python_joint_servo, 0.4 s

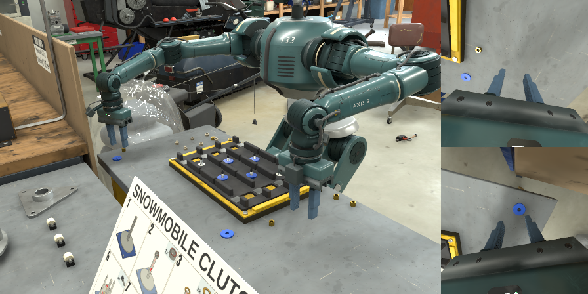R joints 89 26 -100 53 96 -82 -1, 609 -231 63, -1 0 -100, 46 -89 -1, 44. L joints 112 74 -121 87 96 -81 18, 443 488 103, 0 1 -100, -12 99 1, 39. Torso joints 310. Base. Camera 979 1039 585, -48 -78 -40, -84 54 -5
right.servo_j([1.547, 0.451, -1.739, 0.918, 1.673, -1.426, -0.016])
right.gripper.move(0.044)
left.servo_j([1.963, 1.296, -2.108, 1.519, 1.677, -1.418, 0.310])
left.gripper.move(0.039)
torso.move(0.310)
base.move(0.000, 0.000, 0.000)

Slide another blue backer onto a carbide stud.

right.servo_j([1.491, 0.403, -1.782, 0.792, 1.688, -1.348, -0.020])
left.servo_j([1.964, 1.296, -2.107, 1.519, 1.678, -1.419, 0.310])
